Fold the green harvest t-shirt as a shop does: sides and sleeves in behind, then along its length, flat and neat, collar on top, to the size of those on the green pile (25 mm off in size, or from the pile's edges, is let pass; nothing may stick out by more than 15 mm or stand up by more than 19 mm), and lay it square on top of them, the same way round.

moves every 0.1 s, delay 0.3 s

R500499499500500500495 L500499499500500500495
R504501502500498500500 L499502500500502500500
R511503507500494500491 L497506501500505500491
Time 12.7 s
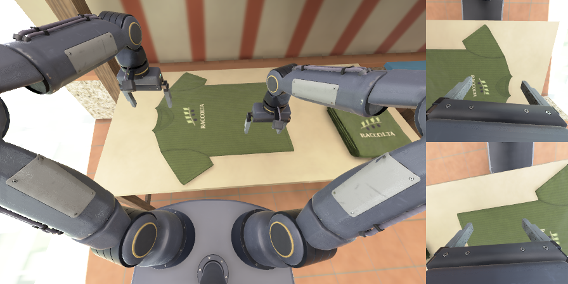C559 R549632341500600500400500501110e577535279 L451608352500600500400500501110e429534278

R516505510500491500500 L495509503500508500500
R519507512500490500496 L494510504500510500494
R520508513500489500500 L494512504500510500500
R521508514501487500496 L494513504500511500496
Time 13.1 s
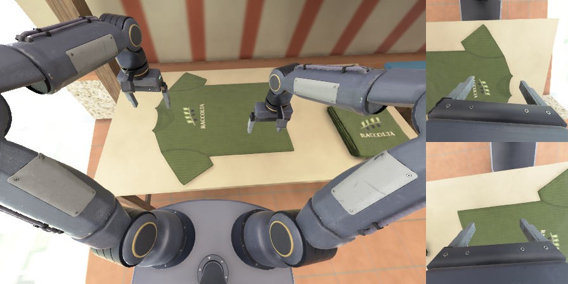C559 R553634344500600500400500493101e578536281 L450610353500600500400500508101e429534279

R522508514501487500500 L493514505500512500500
R523509515500486500496 L493516505501513500496
R522510515500485500500 L493517505501514500500
R521511514500485500496 L494517505500514500496
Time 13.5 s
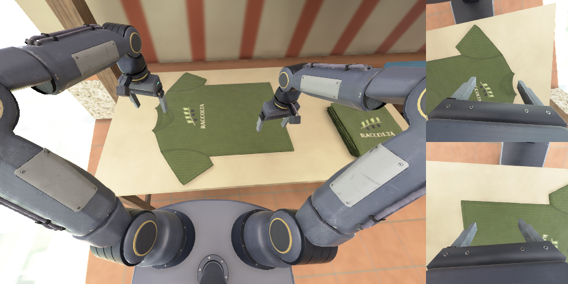C559 R561637350500600500403500477093e580538284 L448615355500600499403500522093e429535282

R522511515501484499500 L493519504500515500500
R522511515501483499496 L493520504500516500496
R521512514500483500500 L494520504500515500500
R520513513500483500497 L494521505501515500496
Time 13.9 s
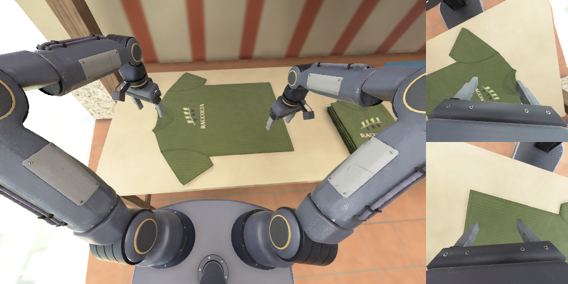C559 R572642357500600500412500453085e584543292 L444625358500600500411500545085e427537286

R519514512501482500500 L494522504501516500500
R516513511501482500496 L494522503500516500496
R515513510500483500500 L495522503500516500500
R515513510500483500496 L495523503500516500497
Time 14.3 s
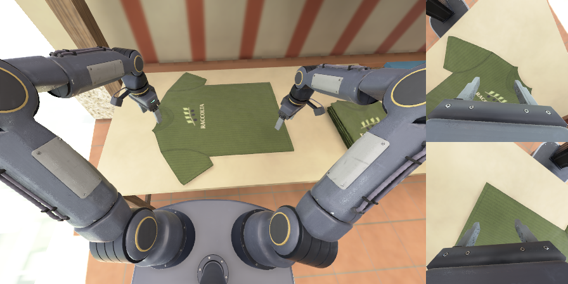C559 R581649364500600500428500431078e588548297 L442634360500600500425500566077e426540291

R514514509500482500500 L496524502500516500500
R511514507501483500496 L497523502501515500496
R510514506501483500500 L497523502501515500500
R508513505500484499496 L497522501500515500496
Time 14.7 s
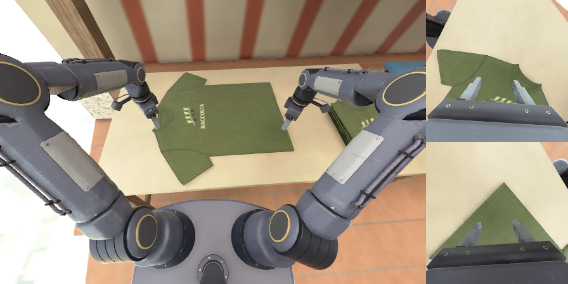C559 R587654368500600499446499416070e591553301 L440644361500600499440501580070e425543296

R506513504500485500500 L497522501500514500500
R506513503500485500496 L498522501500514500496
R505512502501485500500 L499521500500513500500
R503512502501486500496 L498520500501512500496
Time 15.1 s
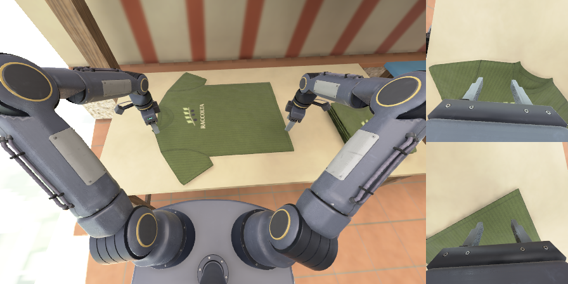C559 R591660371500600499469500405062e594558305 L439654363500600500461500592062e423547301

R502511501500488500500 L499518500501512500500
R502510500500489500496 L499517499500511500496
R501509500500490500500 L499515499500509500500
R500507500500491500500 L500513500500508500500
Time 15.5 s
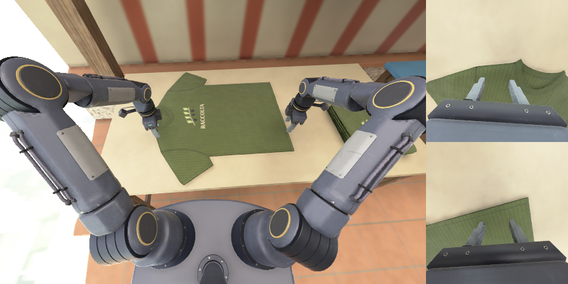C559 R593667372500600500492500400054e597563307 L438664363500600500481500598054e421553307

R500505499501493500500 L500509499500506500500
hold
hold
hold
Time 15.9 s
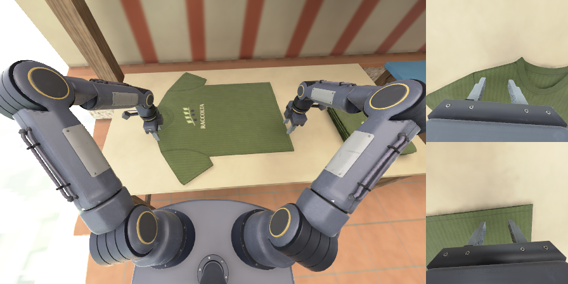C559 R593670372500600500506500400050e599566308 L438670363500600499494501600050e420556310

hold
hold
hold
L499499499
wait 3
R500502499 L500503499
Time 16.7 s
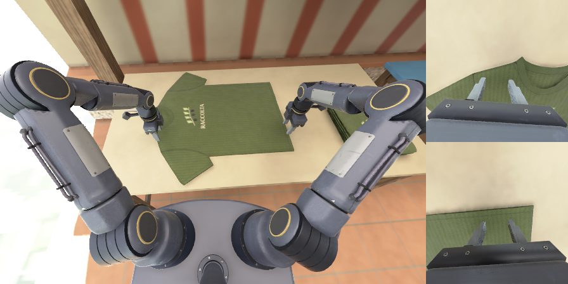C559 R593670372500600500506500400050e599566308 L438670363500600500494500600050e420556310

R499506499 L500507498
R499509499 L500510498
R500511499499500499500 L500511499
R500512499 L500512499
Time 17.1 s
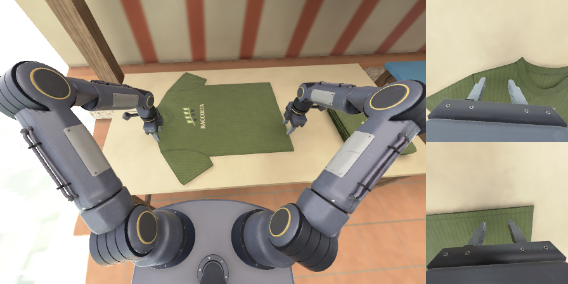C559 R593672372500600500506500400050e599567309 L438672363500600500494500600050e420557311

R499512499 L500512499501500500500
R500510499 L500511498
R500507499 L500508498
R500504499 L500504499
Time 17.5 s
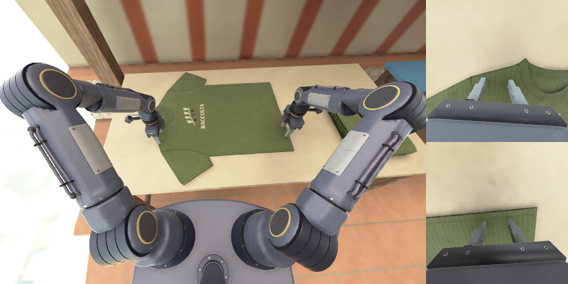C559 R593677372500600499506499400050e599569311 L438677363500600500494500600050e420560313

hold
R500499499
hold
hold
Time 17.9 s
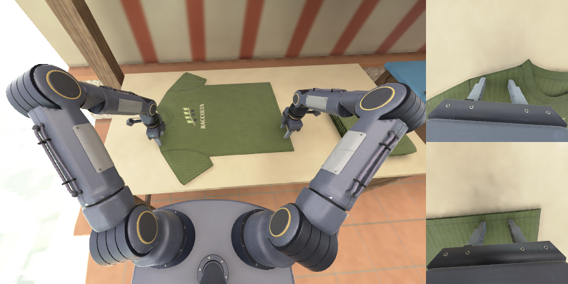C559 R593680372500600499506499400050e599571312 L438680362500600500494500600050e420561314

R499500500 L500500499
R500502499 L500501499
R500502499 L500502499
R500502499 L500502499
R500502499 L499502499
R500502499 L499502499
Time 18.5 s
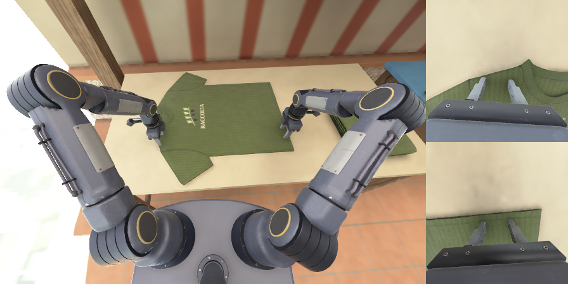C559 R593680372500600499506499400050e599571312 L438680362500600500494500600050e420561315

hold
R499500499 L500500500
hold
hold
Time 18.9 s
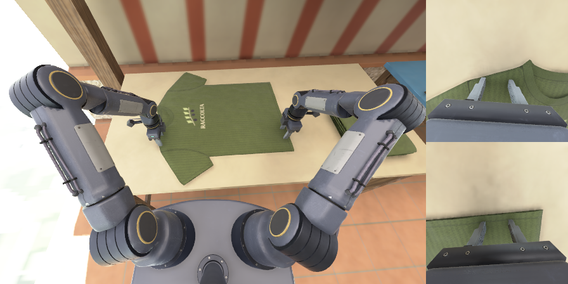C559 R593681372500600499506499400050e599572313 L438681362500600500494500600050e420562315

hold
R500500499 L500501499
R500502499 L500502499
R500503499 L500502499
R500502499 L500502499
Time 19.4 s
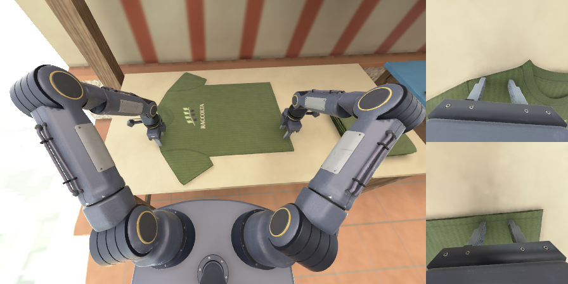C559 R593682372500600499506499400050e599572313 L438682363500600500494500600050e420562316

R500502499 L500502499
R500503499 L500502499
L500503499
R500502499
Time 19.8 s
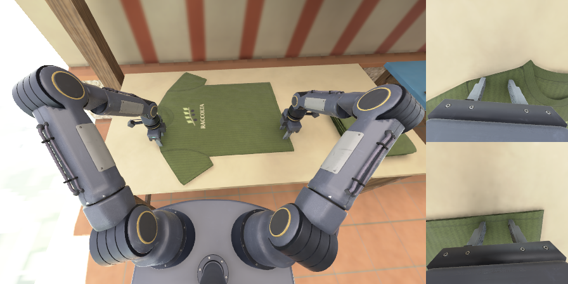C559 R593682372500600500506500400050e599572313 L438682363500600501494499600050e420563316

L500502499
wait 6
R500502499500500500492 L500502499500500500492
hold
hold
hold
R500502498500500500503
L500501498500500500503
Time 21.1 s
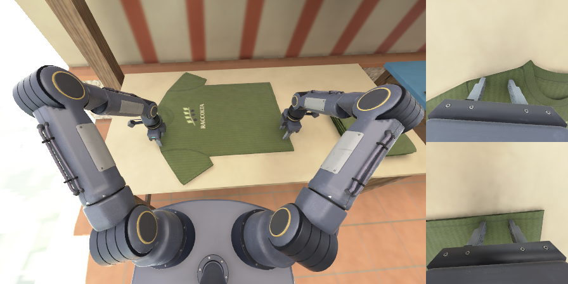C559 R593682373500600500506500400046e599573313 L438682363500600501494499600042e420563316

R500502498500500500497 L500502498500500500497
hold
R500502499499500500495 L499502498500500500497
R500502499 L499502499
hold
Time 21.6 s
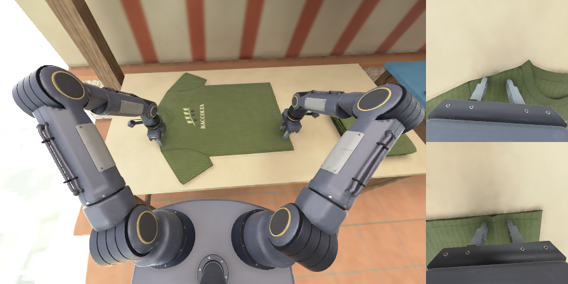C559 R593682373500600500506500400045e599572313 L438682363500600501494499600044e420563316

hold
R500502498500500500495 L500502498500500500493
hold
hold
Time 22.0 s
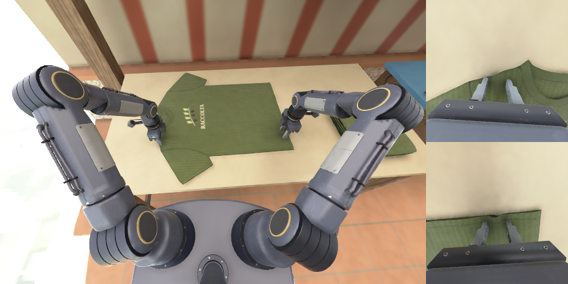C559 R593682373500600500506500400038e599573313 L438682363500600501494499600039e420563316

R500503498
R500503498500501500494 L500502499499500500496
R500502498
hold
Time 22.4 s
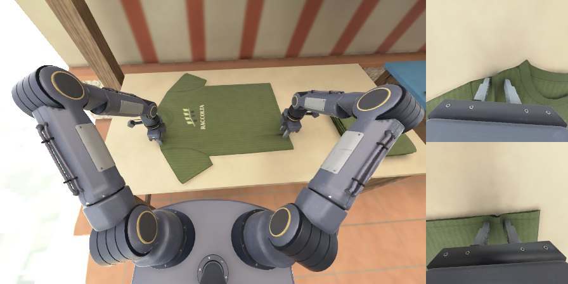C559 R593682373500600500506500400034e599573313 L438682363500600501494499600033e420563316

hold
R500502498500500500496 L499503498500500500494
hold
R500503499 L499502498
hold
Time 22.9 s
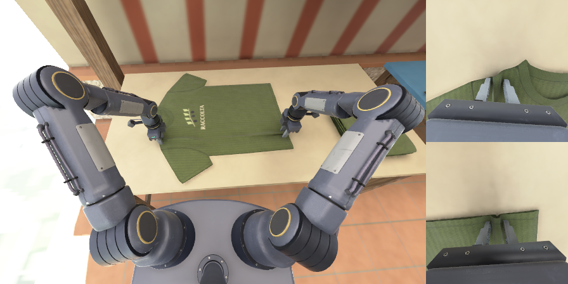C559 R593682373500600500505500400028e599572313 L438682363500600500494500600029e420563316

R500502499499500500494 L500502498500500501495
hold
R500502498 L500503498
hold
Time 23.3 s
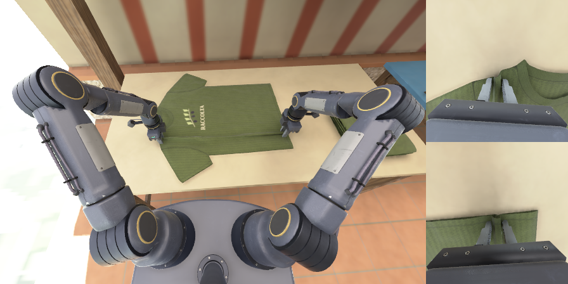C559 R593682373500600500506500400019e599573313 L438682363500600501494499600018e420563316

R500502498500500500495 L499502498499500500494
hold
hold
R500503498
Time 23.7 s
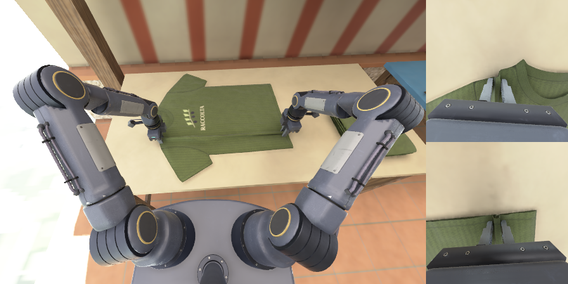C559 R593682373500600500506500400014e599573313 L438682363500600501494499600013e420563316

R500503498500500500495 L500503498500500500496
R500502498
hold
L499502498
R500503499500500500495 L499502498500500500495
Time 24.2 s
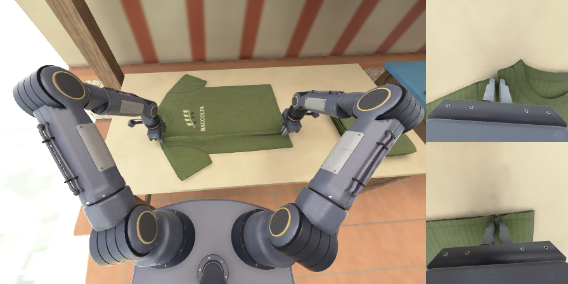C559 R593682373500600500506500400010e599573313 L438682363500600501494499600009e420563316

R500502499500500499495 L500502498500500500495
hold
R500502499500500500500 L500503498
hold
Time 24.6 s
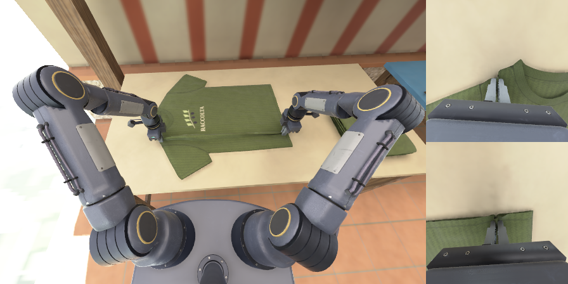C559 R593682373500600500506500400004e599572313 L438682363500600501494499600004e420563316

R500503499500500500490 L500502498499500500490
hold
R500502499
hold
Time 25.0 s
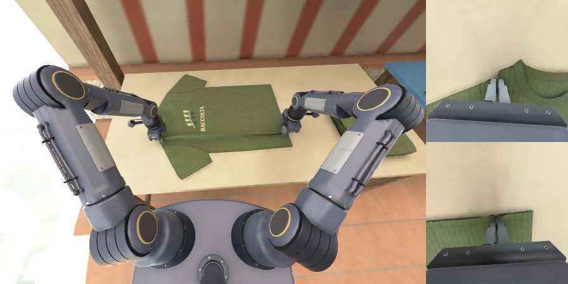C559 R593682373500600500506500400004e599572313 L438682363500600501494499600004e420563316

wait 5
R500498500 L499498499
R500493502 L499494501
R500488503 L499488503
R500484503 L499484503
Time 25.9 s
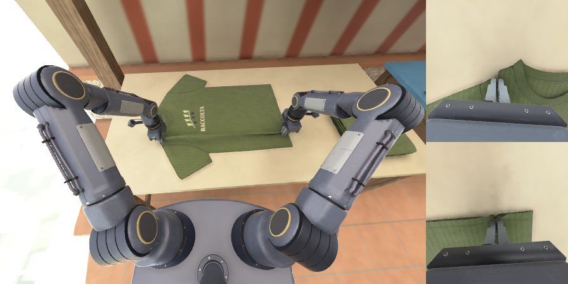C559 R593682373500600500506500400003e599572313 L438682363500600500494500600004e420563316

R500481505 L499482504
R500480506 L499481505
R500480505 L499480505500499500500
R500479505 L499480505
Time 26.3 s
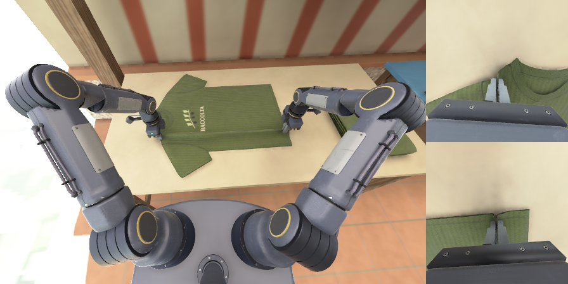C559 R593677374500600500506500400003e598571312 L438677364500600500494500600004e420561314

R500479506 L498480505
R500480505 L498480505
R500482504 L499481504
R500483504500499500500 L499483504
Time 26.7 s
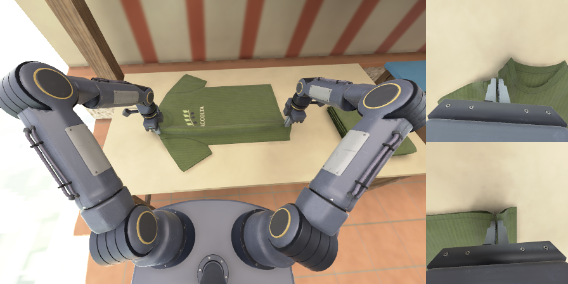C559 R593668377500600500506500400003e597567311 L437668367500600500494500600004e420558311

R500486504 L499487503
R500489503 L499490502
L499494501
R500498499
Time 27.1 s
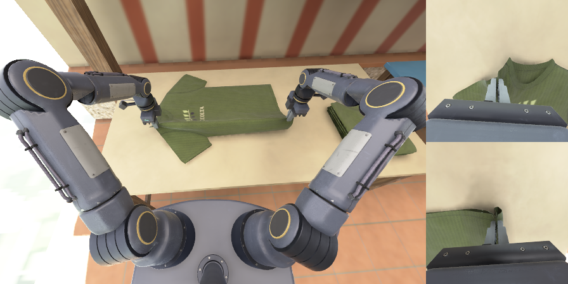C559 R593660380500600500506500400003e596565310 L437660369500600500494500600004e420555308

L500499499
hold
hold
hold
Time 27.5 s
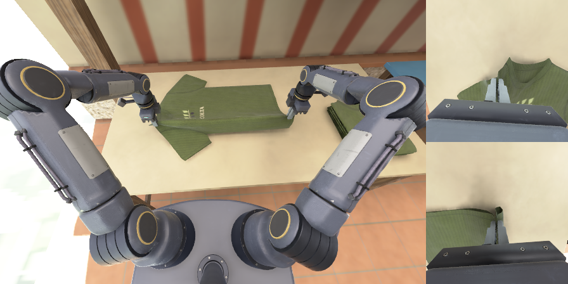C559 R593659380500600500506500400003e596565310 L437659370500600500493500600004e420554308

hold
hold
hold
hold
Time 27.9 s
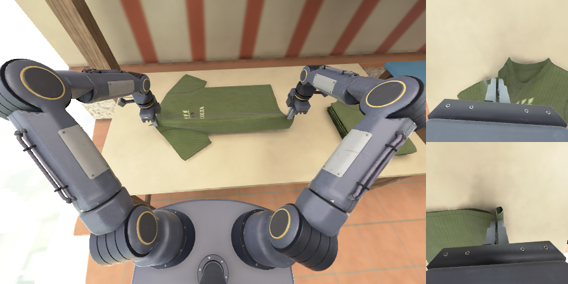C559 R593659380500600500506500400003e596565310 L437659370500600500493500600004e420554308

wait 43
R500498500
R500494501 L499495501
R500490503 L499490503
R500486504 L500486504
R499484505 L500484505
R499482507 L499482507
R500479508 L499479508
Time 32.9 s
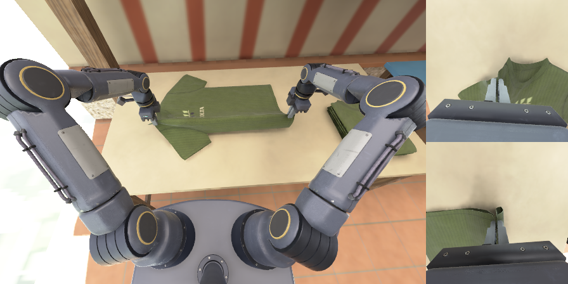C559 R593656381500600500506500400003e595564310 L437656371500600500493500600004e420554307

R500478508 L499477508
R500477508 L499477508
R499476508 L498476509
R499476508500501500500 L498476509
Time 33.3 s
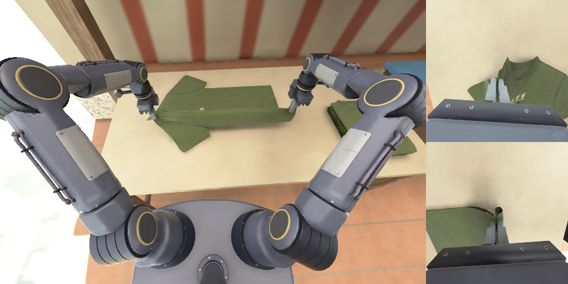C559 R593648385500600500506500400003e593563310 L437648374500600500493500600004e421552306

R500475509 L499475509
R500476509 L500476509
R500476509 L499476509
R500477508 L499477508
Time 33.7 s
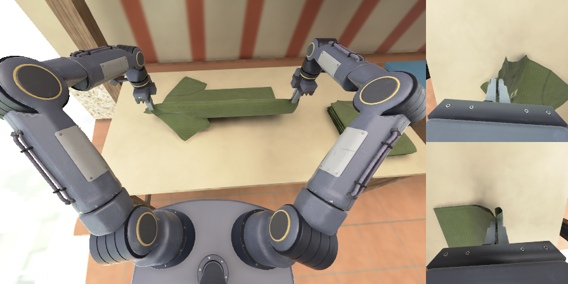C559 R593637389500600500506500400003e591563312 L436637379500600500493500600004e422552306

R500478508 L499478508500501500500
R500480507500500500500 L499480508
R499481506 L499482507
R500483505 L499483506
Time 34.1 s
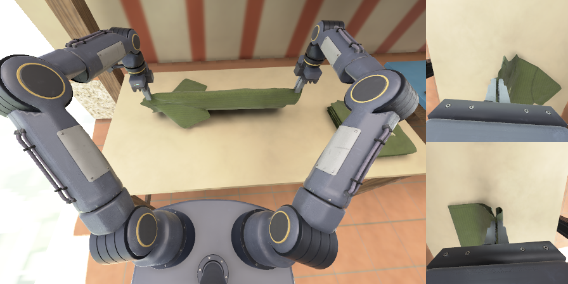C559 R593627393500600500506500400003e588565315 L436627383500600500494500600004e424552307

R500486505 L499486504
R500489504 L499488503
R500493501 L499493501
R500497499
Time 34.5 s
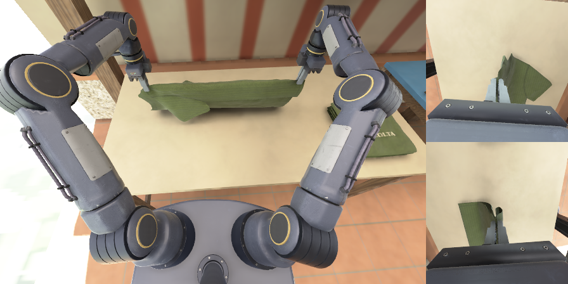C559 R593619396500600500506500400003e584568319 L436620387500600500494500600004e426553309

hold
hold
hold
hold
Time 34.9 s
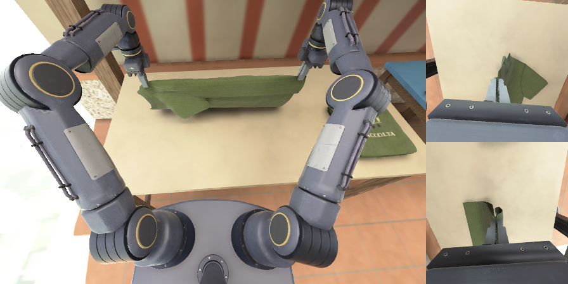C559 R593617397500600500506500400003e583569320 L436617387500600500494500600004e426553309

hold
hold
hold
hold
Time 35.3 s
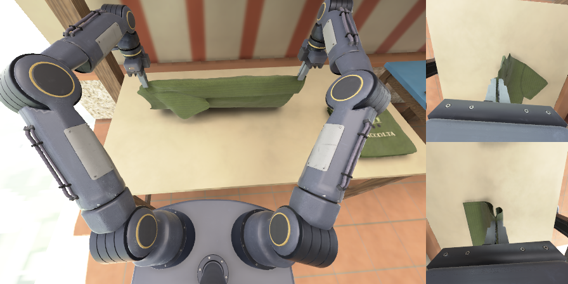C559 R593617398500600500506500400003e583569320 L436618387500600500494500600004e426553309

hold
hold
R500504496501500500500 L500503497501500500500
R499509493502499500500 L500508494
R500512490502499500500 L500512491502499500500
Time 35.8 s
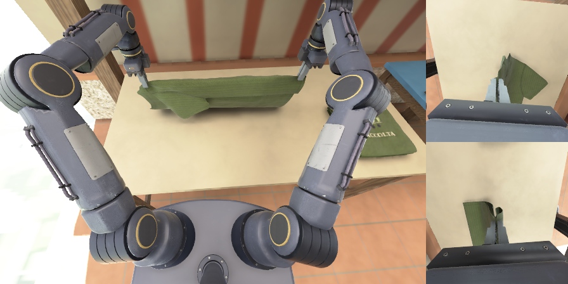C559 R593617398500600500506500400003e583569320 L436618387500600500494500600004e426553309

R501513489502500500500 L500513490503499500500
R501514488502500500500 L500514489
R501514487503500500500 L500515487502500500500
R500515486503500500500 L500516486503500500500
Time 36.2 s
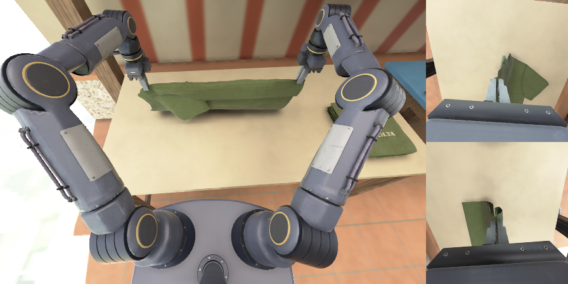C559 R593621395500600502506502400003e586565316 L436621385500600501494499600004e425551307

R501515484503500500500 L501515484503500500500
R501516483503500500500 L501516483503500500500
R501516482503500500500 L501516482503500500500
R501515482503500500500 L500515482503500500500
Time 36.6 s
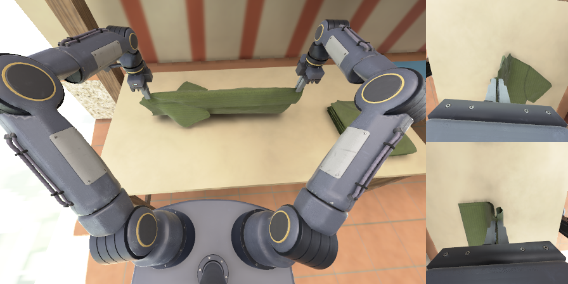C559 R593628390500600506506506400003e590560309 L436628381500600505493495600004e423549302

R501516480503500500500 L501516481503500501500
R501515480503500500500 L501515480503500501500
R502514479503500500500 L501514479503500500500
R502513479503500500500 L500513480503500500500
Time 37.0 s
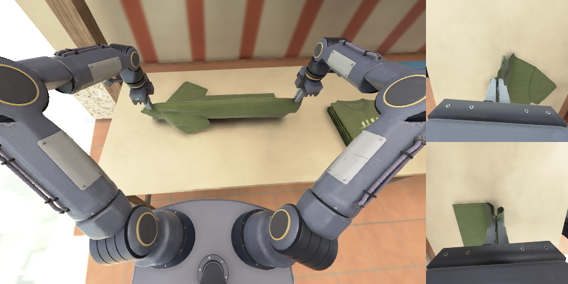C559 R593636382500599511506511401003e594554300 L436636372500599510493490599004e421545296

R501512480503500500500 L501512480503500500500
R501511480503500500500 L501511479503500500500
R501510481503500500500 L500510480503500500500
R502508481502500500500 L500509482503500500500
